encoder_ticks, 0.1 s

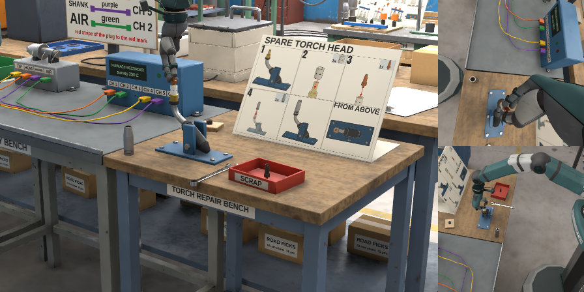R joints 21 65 63 51 -60, 609 -230 199, -46 -38 -80, 62 50 -60, 13, tips 15 30 125, 24 53 126, 6 62 125. Torso joints 835. Base. Camera -998 -1064 582, 87 38 -30, 40 -92 1
2283,2791,2770,2629,1366,13,15,30,125,24,53,126,6,62,125,835,0,0,2048

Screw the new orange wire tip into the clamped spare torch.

2284,2790,2772,2628,1354,0,15,40,123,23,51,124,6,60,124,835,0,0,2048
